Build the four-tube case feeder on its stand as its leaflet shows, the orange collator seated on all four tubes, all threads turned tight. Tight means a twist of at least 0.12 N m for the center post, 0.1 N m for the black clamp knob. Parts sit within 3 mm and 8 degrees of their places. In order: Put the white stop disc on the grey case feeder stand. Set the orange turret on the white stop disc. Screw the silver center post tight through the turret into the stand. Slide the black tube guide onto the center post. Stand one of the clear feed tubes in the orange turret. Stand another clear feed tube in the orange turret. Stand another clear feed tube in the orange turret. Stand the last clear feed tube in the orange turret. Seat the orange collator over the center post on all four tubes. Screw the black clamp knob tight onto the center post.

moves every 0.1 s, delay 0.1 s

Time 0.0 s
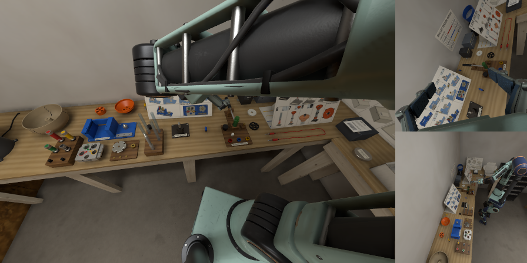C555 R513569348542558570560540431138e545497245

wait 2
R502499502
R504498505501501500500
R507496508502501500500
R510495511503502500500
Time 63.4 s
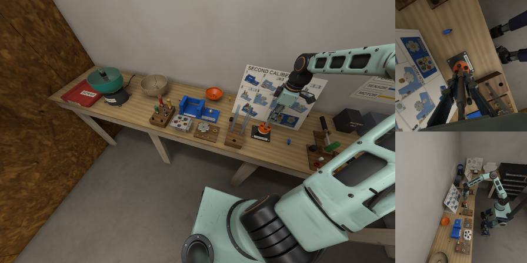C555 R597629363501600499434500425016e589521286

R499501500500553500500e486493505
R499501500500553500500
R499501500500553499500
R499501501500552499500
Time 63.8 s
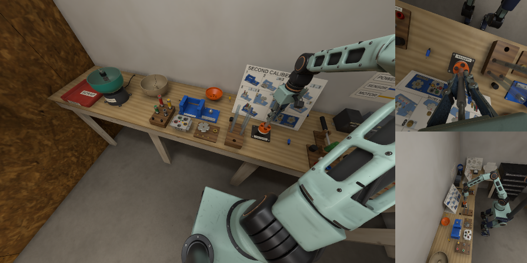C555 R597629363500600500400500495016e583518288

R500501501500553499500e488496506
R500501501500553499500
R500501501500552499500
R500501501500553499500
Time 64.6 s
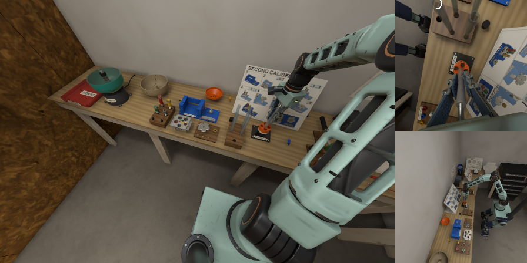C555 R597629364500600500499500600017e571515293

R500501500500552499500
R501501500500550499500
R501501499500533500500
R501501499
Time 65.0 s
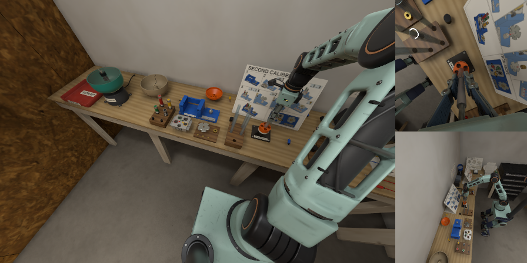C555 R597629364501600500565500576017e567514295

hold
hold
R501501499499501499517
hold
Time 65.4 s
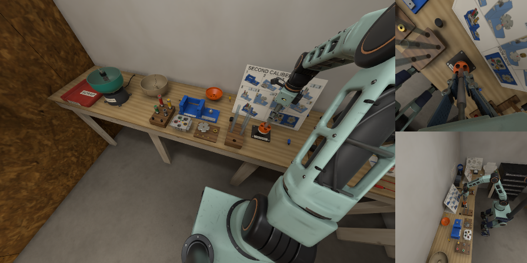C555 R597629364501600500569499573017e566515295

hold
hold
hold
hold
hold
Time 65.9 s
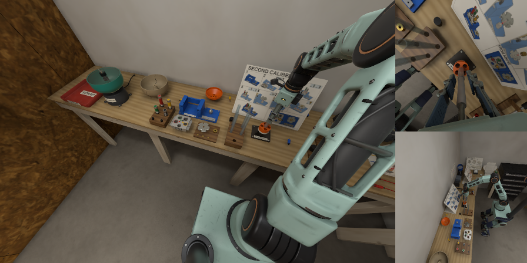C555 R597630364501600499569500572034e566515295

hold
R500485500500492500500
R500470500500483501500
R500456500500477501500
R500449501500473500500
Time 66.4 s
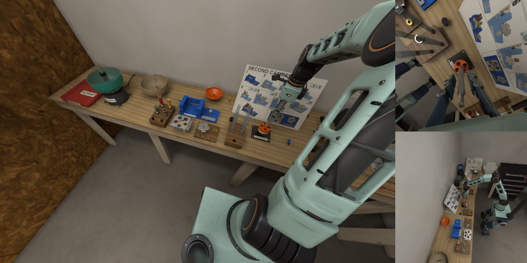C555 R597621363501600500556500583034e566513293

R500446501500471500500
R502446500500470500500
R511450496500465500500
R521459491499460500537
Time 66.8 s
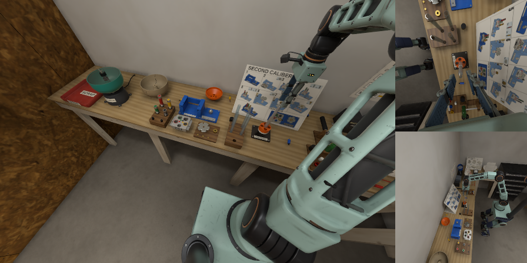C555 R599595363502600501506499600034e564507284

R535476486499457501500e518501491
R546492482499456501500e524504492
R553499479500455500500e526507492
R552500478500455500500
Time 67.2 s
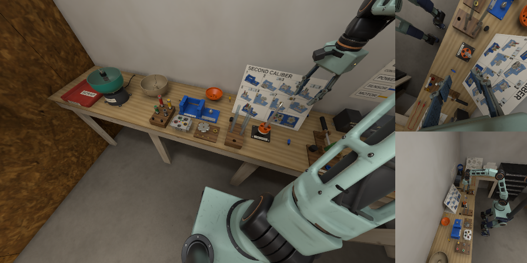C555 R617588356501600501444499583071e572509280

R551501478500455500500
R552501479500456500500
R551501479499457500500
R551500479498456499500
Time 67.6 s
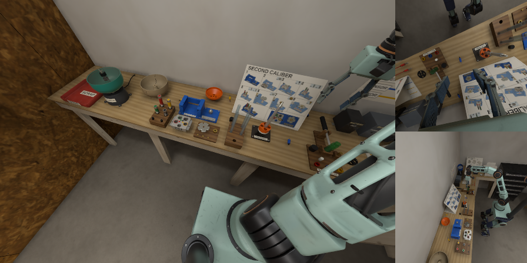C555 R639588346499600501405499530071e585514277

R550501479496456498500
R550501479494456497500
R552501479491456496500
R552502479489456494500
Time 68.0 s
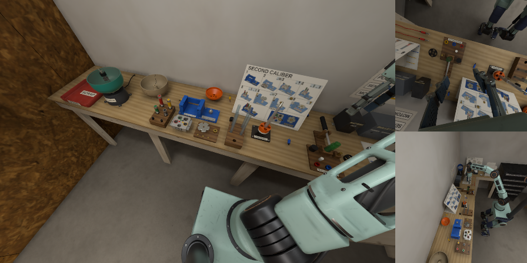C555 R662588336504600493407502465071e597524279

R551505480489457491500
R552507479490456488500
R551511479491457485500
R549515481492459483500e499485471
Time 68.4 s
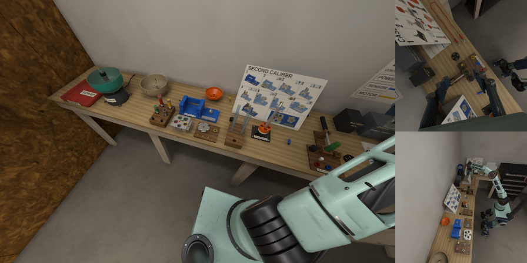C555 R684592327527596487447503415071e601527277

R547522482494460482500
R544528484495460482500
R534537488497465483500
R522545493499471486500
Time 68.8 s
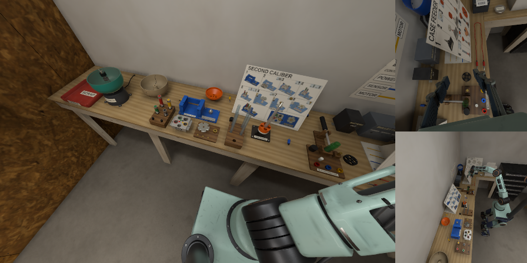C555 R703604319553585502502501400071e602523263

R511551497501478489500
R503553500502484492500
R498555501502488495500
R496556501502491497500
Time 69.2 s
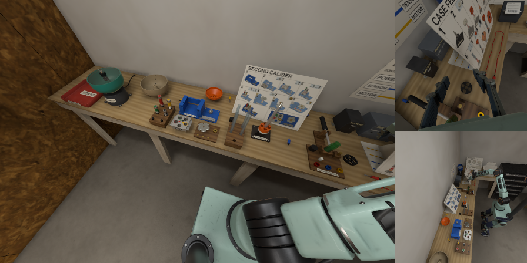C555 R707627318561577517528499404071e605526262

R496545501502494498500
R497531502e502510524
R497526501500499500500e503511519
R499526499e509513505
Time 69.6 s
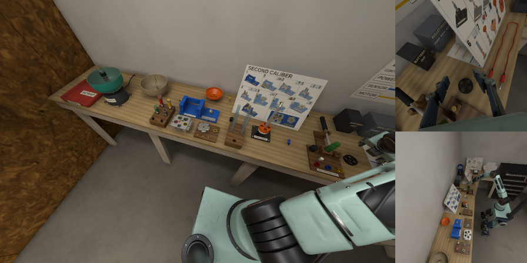C555 R706643319562576522534500406071e607531272

R498525500500499500500e514515492
R500522499
R500514500
hold
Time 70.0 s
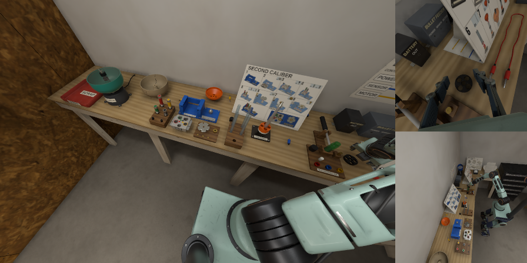C555 R706652319561576523535500406071e612537268

hold
hold
R499512501
R498522501
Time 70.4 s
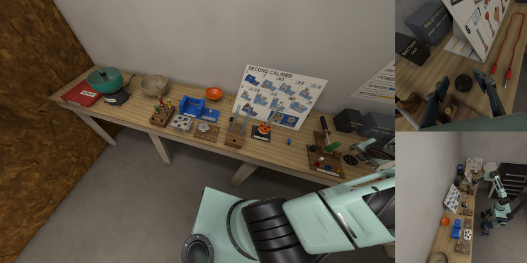C555 R706653319562576523535500406071e613538267

R499525500
R500519500
R500510500
hold
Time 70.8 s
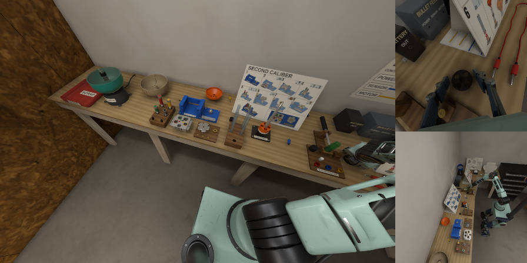C555 R705662319561576523535500406071e618544264

R500500500
R500501500500500500477
hold
hold
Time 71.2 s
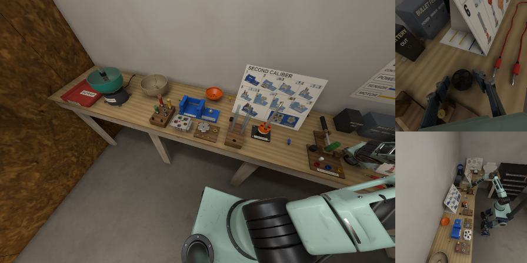C555 R706662319562575523535500406061e618545264

hold
hold
hold
hold
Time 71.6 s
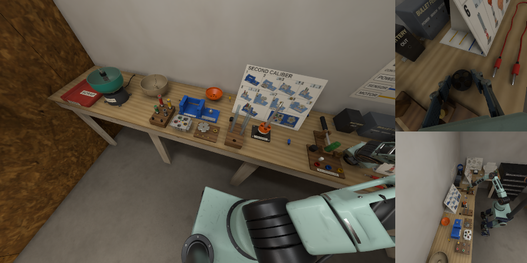C555 R706662319562575523535500406058e618544264

hold
R500486500
R500472500
R499466499
R499469500
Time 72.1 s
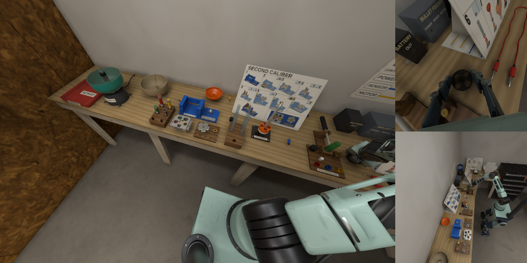C555 R705654319562575523535500406058e612537267

R501469500e478478518
R502461501
R501452500
R499448499
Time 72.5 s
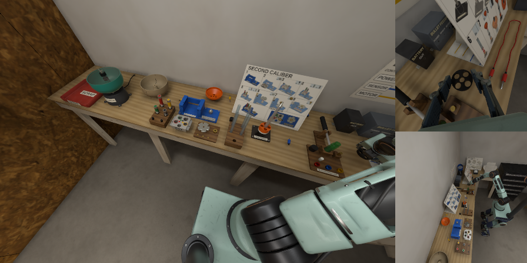C555 R706638319562575522534500406058e606528265

R499445500
R492452504
R478460510500499500500
R463474515500498500500
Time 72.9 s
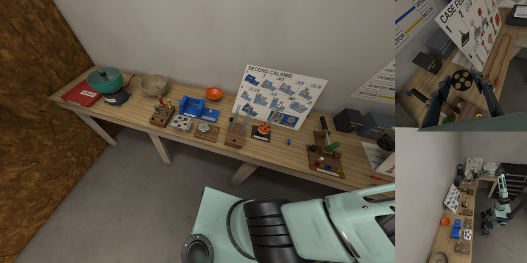C555 R703616320561576523535500406058e599519256

R454483519500498500500
R451489520500498500500
R450491521
R449491520499498501500
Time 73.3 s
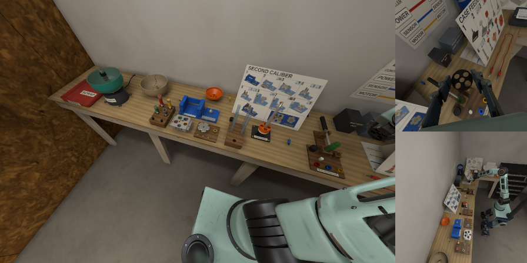C555 R683609328561575525538500407058e584509260

R449491520499498501500
R449491521500498501500
R450491521500498501500
R449490521500498500500
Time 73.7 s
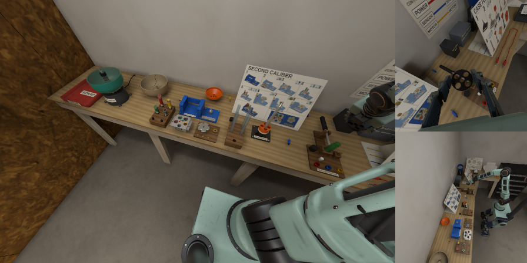C555 R661604337560575527540500409058e570503262

R450490520500498500500
R449490520499498501500
R450490520499498501500
R450490521
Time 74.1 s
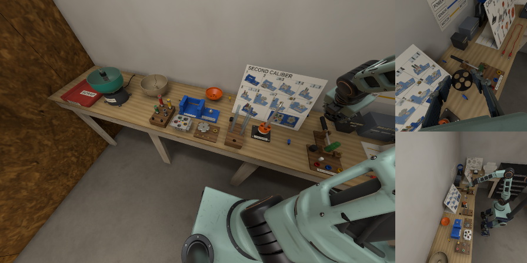C555 R639600346560575528543500410058e559500262

R450491520500498500500
R450491521
R450490520500498501500
R450490521500498501500
